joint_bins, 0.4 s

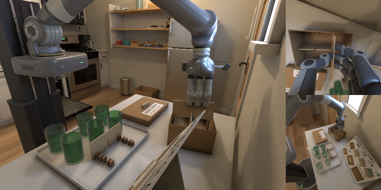R joints -4 52 2 72 -25 62 80, 753 39 176, 7 -8 -99, 4 -100 8, 0, tips 0 -11 176, 30 10 178, 0 10 178, -30 10 178. Torso joints 863. Base. Camera 729 -565 421, -30 88 -36, 94 33 1

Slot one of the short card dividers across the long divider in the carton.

131 145 133 109 120 143 124 0 128 128 128 128 128 128 128 128 128 128 128 128 127 128 128 128
